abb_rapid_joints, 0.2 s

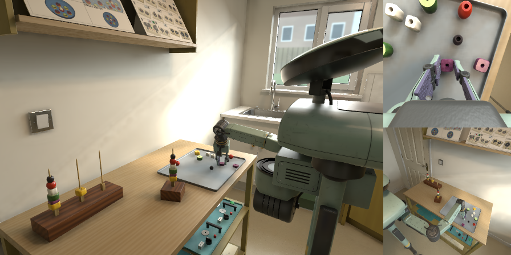R joints 93 95 -85 91 -106 89 -107, 618 -499 29, 9 -36 -93, -97 -25 0, 29. Torso joints 618. Base. Camera 131 656 574, 50 -82 -27, -85 -52 1
MoveAbsJ [93.5,95.1,-84.7,90.5,-105.7,88.7,-107.5], vmax, fine, tool0;
g_MoveTo 29.2;
Set_torso [617.9];
Set_base [0.0,0.0,0.0];

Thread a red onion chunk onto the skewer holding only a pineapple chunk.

MoveAbsJ [93.4,97.0,-83.0,89.9,-103.7,90.0,-109.2], vmax, fine, tool0;
g_MoveTo 26.9;
